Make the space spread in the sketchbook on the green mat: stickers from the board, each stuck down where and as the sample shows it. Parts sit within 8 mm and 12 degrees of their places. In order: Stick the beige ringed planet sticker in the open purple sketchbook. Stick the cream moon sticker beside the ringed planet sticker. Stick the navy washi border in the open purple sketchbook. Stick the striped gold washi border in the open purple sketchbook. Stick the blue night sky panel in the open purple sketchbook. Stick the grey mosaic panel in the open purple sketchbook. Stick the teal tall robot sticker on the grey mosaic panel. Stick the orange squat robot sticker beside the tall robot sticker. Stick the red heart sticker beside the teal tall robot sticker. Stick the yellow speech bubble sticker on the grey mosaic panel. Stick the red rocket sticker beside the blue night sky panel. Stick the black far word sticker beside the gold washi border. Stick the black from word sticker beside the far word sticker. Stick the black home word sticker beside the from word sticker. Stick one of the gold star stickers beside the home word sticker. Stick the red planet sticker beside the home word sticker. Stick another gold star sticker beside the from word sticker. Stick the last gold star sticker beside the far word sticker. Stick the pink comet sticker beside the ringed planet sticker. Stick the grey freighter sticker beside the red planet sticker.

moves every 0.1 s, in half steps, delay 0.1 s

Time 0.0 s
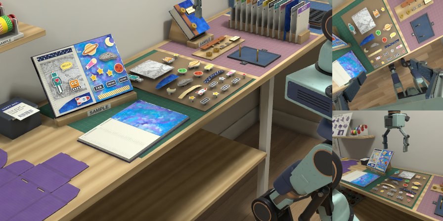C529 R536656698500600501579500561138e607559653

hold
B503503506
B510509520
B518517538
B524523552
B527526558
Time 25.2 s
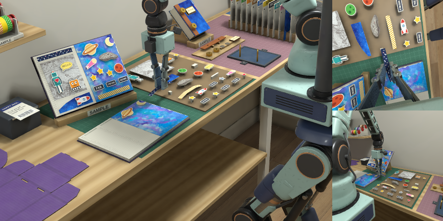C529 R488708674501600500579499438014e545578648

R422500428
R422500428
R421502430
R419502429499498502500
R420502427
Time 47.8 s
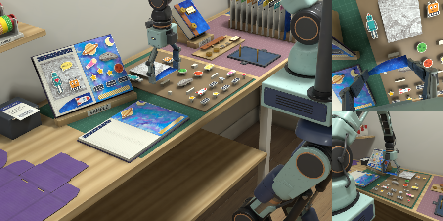C529 R490711694500600501563500578123e551581671

R484492400
R484498398
R484500400
R482500397500498500500
R484500400
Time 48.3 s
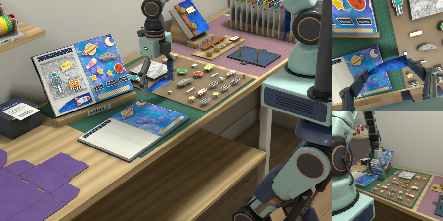C529 R485708666500600500562500579123e548578657

R482500397
R484500398
R484502398498498499500
R482500397
R482500399
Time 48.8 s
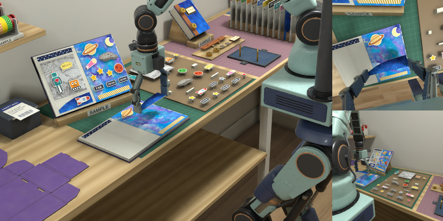C529 R481708637501600500561500579123e544579644

R482506397499498502500
R484512400
R485518411
R486526425
R491536444e475530477
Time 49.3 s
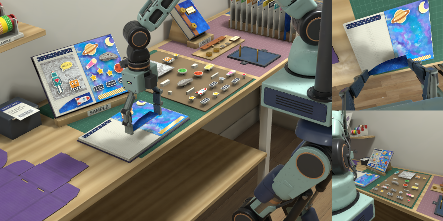C529 R476710612500600500560500580123e539584631

R496538468
R498524488
R499510497
hold
hold
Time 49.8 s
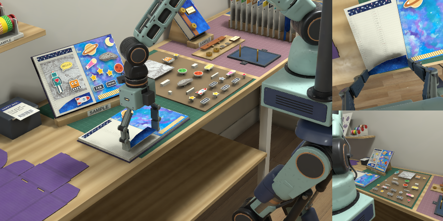C529 R474718602500600500560500580123e534589627

hold
R498510499
R497520501
R497520501
R499514502
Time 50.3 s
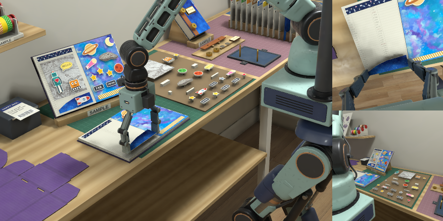C529 R474721602500600500560500580123e533591626

R500510500
R500508500501500498510
R500504500501500498505
hold
hold
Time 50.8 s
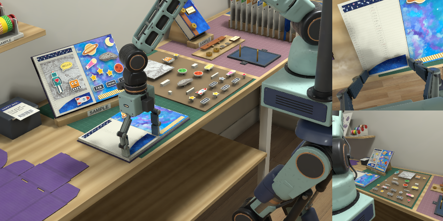C529 R474723602501600500560500580128e532593626

R500496500
R500480500
R500466500
R500472500
R500488500
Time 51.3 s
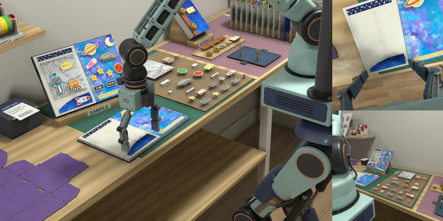C529 R474718602500600500560500580128e534590626

R500498500
hold
R500500500499500502460
R500500500500500500460
R500500500500500500460
R500500500500500500460
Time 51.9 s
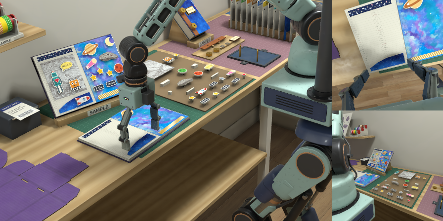C529 R474717602500600500560500580118e534589627

R500500500500500500464
hold
hold
hold
R500502500
R500508500
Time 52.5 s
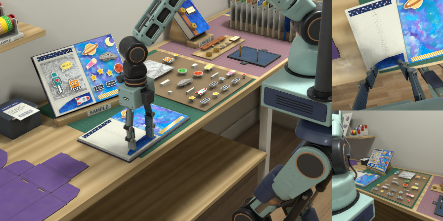C529 R474717602500600500560500580070e534589627

R500512500
R500514500
R500510500
hold
hold
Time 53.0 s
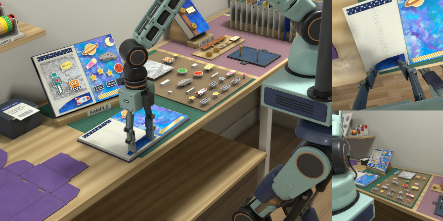C529 R474719602500600500560500580070e533590626

R500492500
R501478503500500500540
R504466512500500500540
R507464529500500500540
R512468555500500500540
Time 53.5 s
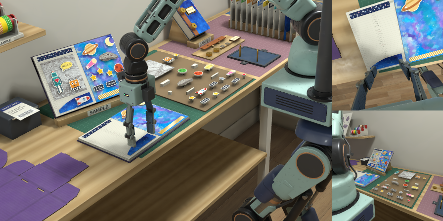C529 R474714604500600500560500580082e536588627

R517470579500500500540
R519478595501500498531
R521488604
R520496606501502498500
R519498610500502500500
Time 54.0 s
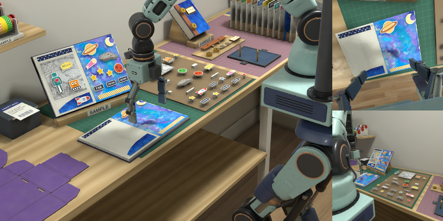C529 R480708628500600500560500580133e542580639

R516500607
R514500606
R514500610
R513500608
R509500608500502500500
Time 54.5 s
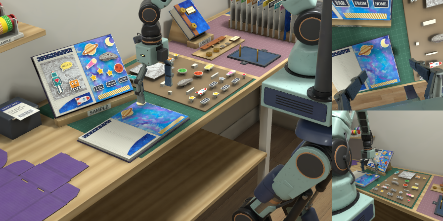C529 R484708658500600500560500580133e547578653

R506502609
R506500611
R502500609
R498500608
R495500611502502501500
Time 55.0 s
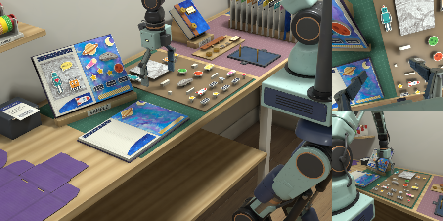C529 R486708688500600499561500579133e549581667

R490502606
R486502607e495540554
R480504609e491548557
R476508603500502500500
R474516593
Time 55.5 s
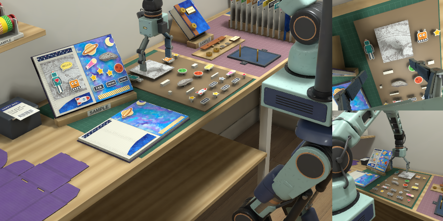C529 R482709718500600499562500579133e548591682

R474524578
R479530554
R487530531
R493520512
R497508503
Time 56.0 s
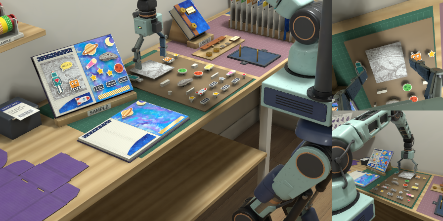C529 R477716734501600499562500578133e543607691

hold
hold
R500500500
hold
R500504500
R500516500502502501500
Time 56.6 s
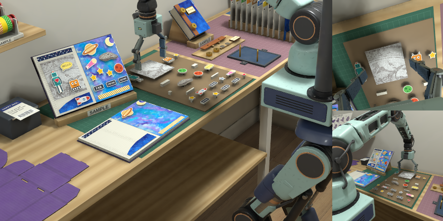C529 R477716734500600500562500578133e543608691

R500528500
R500528500500500500500
R500522500
hold
hold
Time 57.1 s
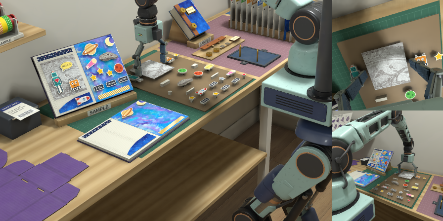C529 R477722734500600500563500578133e541610692

R500500500500500500482
hold
hold
hold
hold
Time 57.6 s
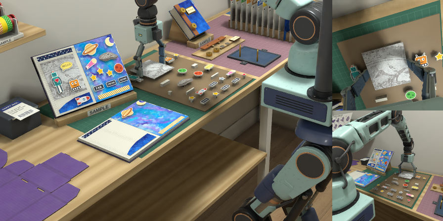C529 R477722734500600500563500578119e541611692

hold
R500498500
R500486500
R501470498
R508460490
R520458478
R534460456
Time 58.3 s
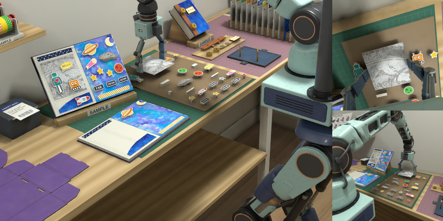C529 R478717733500600500563500578119e543606691

R547466435
R549476419
R546484406498498499500
R539492397
R528498397
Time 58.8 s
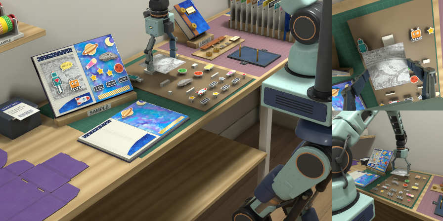C529 R489709714499600501562500578119e552586680

R516500396499500497500
R504500393
R491500392
R483500395498498499500
R474500396
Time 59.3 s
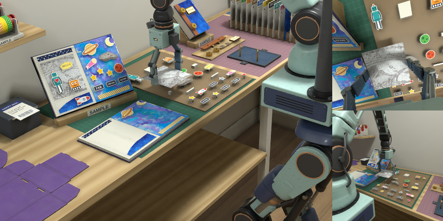C529 R493709688500600501562500578119e552578666

R467500397
R460500399
R455500401500498500500
R450500407
R445500408
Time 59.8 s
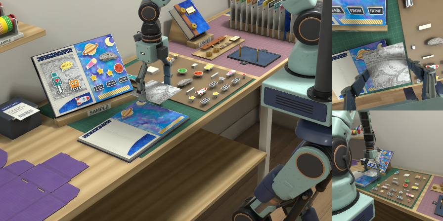C529 R484709660500600500561500579119e546579653

R443502409e465528466
R439502412e464534467
R436504415
R435510416499498502500
R440518425
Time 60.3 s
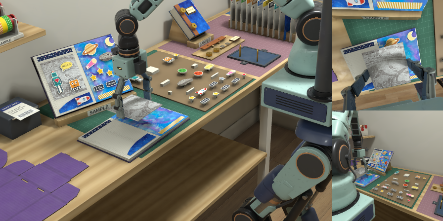C529 R466709632501600500561499579119e535587642

R448526439
R463534459
R476536475
R489524489
R497510497
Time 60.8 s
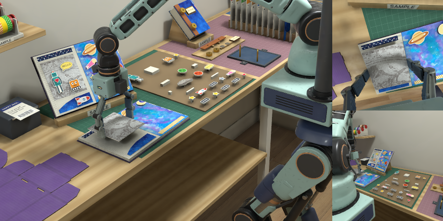C529 R453717617500600500560500580119e526601634

hold
hold
hold
hold
R501510503501498498500
R501518503
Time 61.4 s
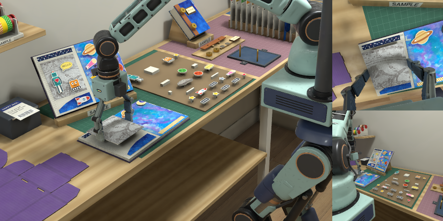C529 R453718617500600500560500580119e525601634

R500520500
R500514500
R500510500
R500508500500500500510
R500504500500500500505
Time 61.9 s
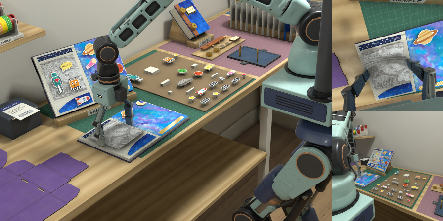C529 R453722617501600500559499580119e524604633

hold
hold
R500498500
R500482500
R500468500
R500472500
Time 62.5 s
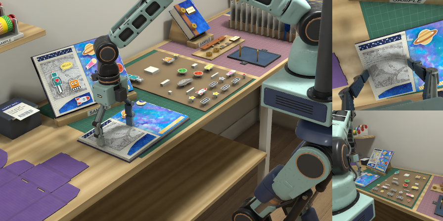C529 R453721617501600500559499580124e524603633

R500488500
R500498500
R500500500500500500460
R500500500500500500460
R500500500500500500460
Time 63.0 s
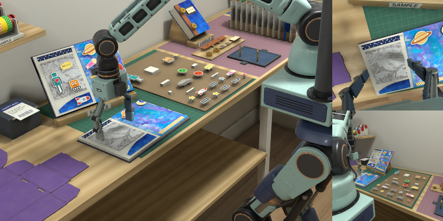C529 R453717617500600500559500580124e525601634

R500500500500500500460
R500500500500500500465
hold
hold
hold
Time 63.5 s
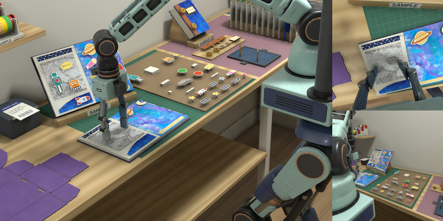C529 R453717617500600500559499580070e525601634

hold
R500506500
R500512500
R500514500
R500512500
hold
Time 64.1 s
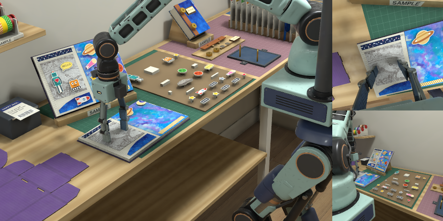C529 R453719617500600500559500580069e525602634

hold
R499494502
R501480503500498500519
R508466508500492500500
R520462519502484501500
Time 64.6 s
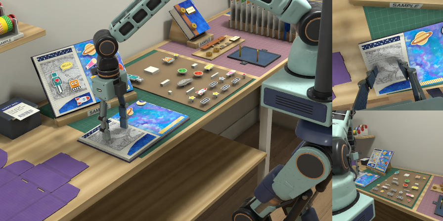C529 R453717617500600500558500581071e526601634

R534466538501474503500
R548472557501466503500
R554480573501464503500
R553488574501466503500
R549494579501466503500
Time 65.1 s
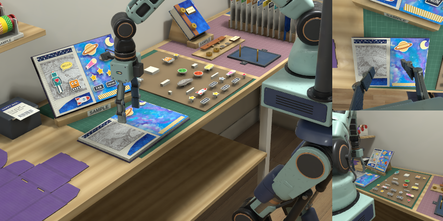C529 R465709632497600501533500594089e535588642

R543498583500464504500
R537500587500464504500
R532500589501466503500
R524500593501464503500
R516500596498464504500
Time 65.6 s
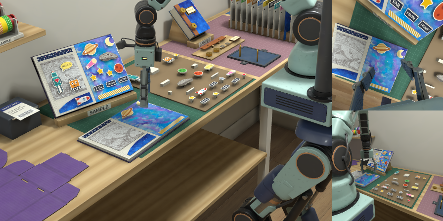C529 R476709655492600500499500600089e545580657

R508500594498464504500
R500500598500464504500
R491500594498464504500
R484500595498464504500e512534574
R477502592498466504500e509542571
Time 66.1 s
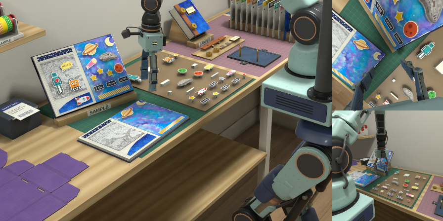C529 R477708682489599496465500594089e552583676

R471502590498464504500
R464504591498464504500
R458506589498464504500
R459510578498464504500
R461516566498466506500
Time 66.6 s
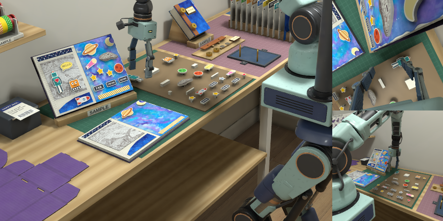C529 R469709704489599491438501579089e552598693

R470518546500472506500
R481520529501480503500
R491514511501490503500
R497508503
hold
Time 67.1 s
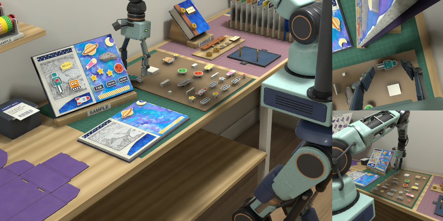C529 R462714716489598487422500563089e547613699

hold
hold
hold
R499512497
R499522497499500497500
R499524497
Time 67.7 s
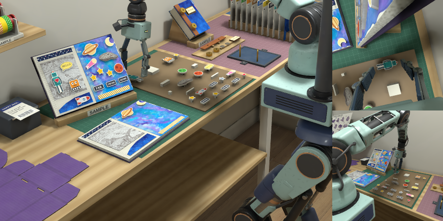C529 R462715716488598487422499563089e547613699

R500518500500500500500
R500510500
hold
hold
R502500501500500500484
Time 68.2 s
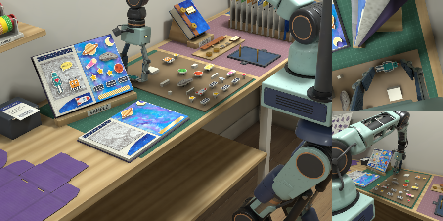C529 R462719716489599487422500563089e546616700

hold
hold
hold
R498498499
R500486500
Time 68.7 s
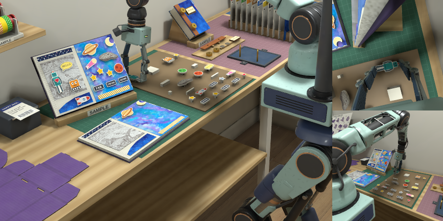C529 R462719716489599487422500563077e546616700

R502472501500500500495
R512466496
R524470489
R547474476
R566476461
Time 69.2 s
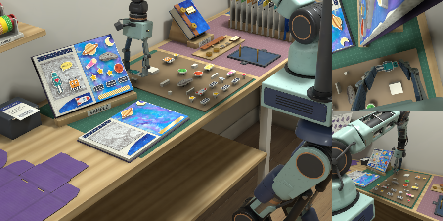C529 R465713715489599487422500563077e549610699

R572480443498498499500
R566488430
R550496417499498497500
R534500408
R517500403
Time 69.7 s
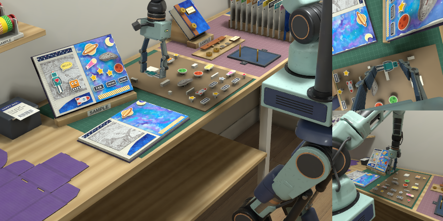C529 R482709698489598487422500562077e561591695

R502500401
R491500403500498500500e479486467
R483500402
R477500406
R470500405
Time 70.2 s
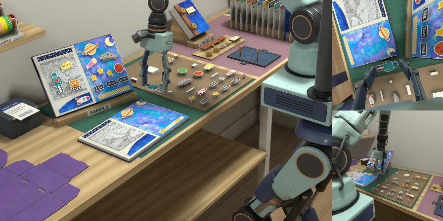C529 R482709671489599487421500561077e557584684

R465500407498498499500
R463500408
R460500409
R457500412
R454500413
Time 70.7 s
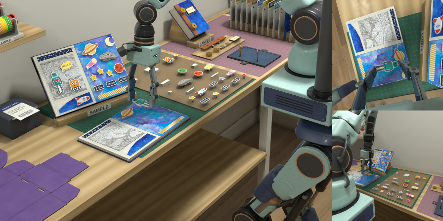C529 R473709648490599486421501561077e546586672

R454502413500498500500
R452504413
R449506414
R453512422
R459516433
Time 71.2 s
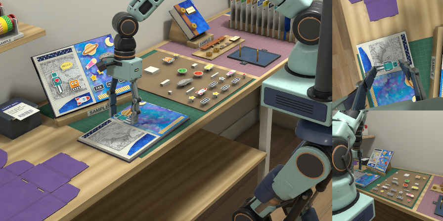C529 R458709621491599486420501560077e534593658

R469522455
R482522475499498502500
R492516488
hold
R500502500
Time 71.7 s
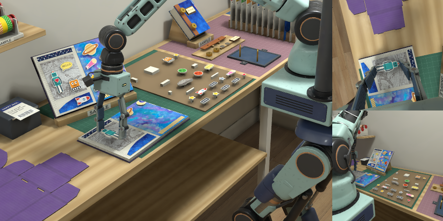C529 R451714610490599486419501559077e527601651

hold
hold
hold
R500508500
R499516502
R497516501
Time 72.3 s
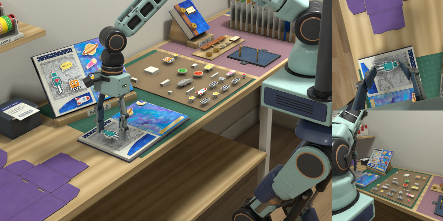C529 R451715610490599486419501559077e526601651

R498514499
R500512500
R502508501502502501510
R502504501500502500504
hold
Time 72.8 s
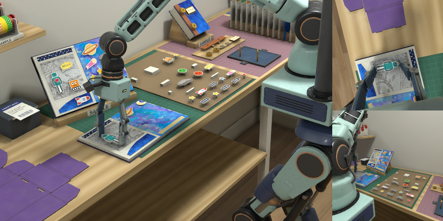C529 R451719610490599486420500560078e525603650

R499500502500500500500
R500498500
R498490499505500498500
R498480499509500493500
R497482497513500490500
